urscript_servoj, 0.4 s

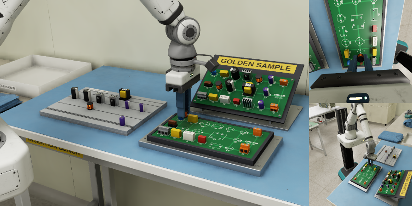R joints 10 39 102 0 39 56, 595 -93 86, -1 1 -100, -91 -41 0, 19. Torso joints 569. Base. Camera -53 -915 553, 51 76 -39, 82 -57 -5
servoj([0.1735, 0.6875, 1.7778, 0.0076, 0.6842, 0.9732])
rq_move(212)
set_torso([0.569])
set_base([0.000, 0.000, 0.0000])

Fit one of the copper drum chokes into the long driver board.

servoj([0.1757, 0.7194, 1.7772, 0.0029, 0.6493, 0.9744])
rq_move(254)
set_base([0.000, 0.000, 0.0001])
